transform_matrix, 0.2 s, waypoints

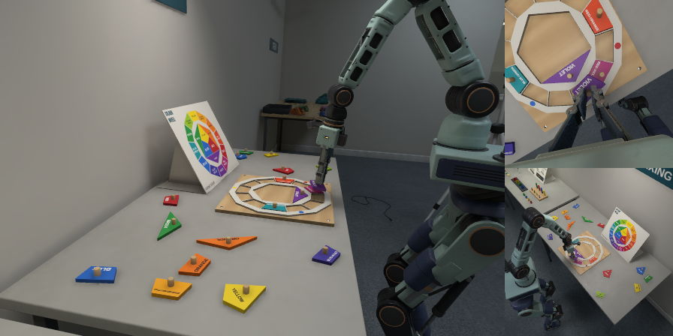R 423 136 82, 12 -2 -99, -4 -100 1, 12. Base. Camera 158 1180 427, 43 -85 -29, -89 -46 4
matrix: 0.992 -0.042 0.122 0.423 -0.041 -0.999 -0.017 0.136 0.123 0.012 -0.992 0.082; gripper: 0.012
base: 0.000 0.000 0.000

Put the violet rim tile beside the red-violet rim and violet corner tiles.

matrix: 0.969 -0.210 0.130 0.415 -0.207 -0.978 -0.034 0.152 0.134 0.006 -0.991 0.079; gripper: 0.000
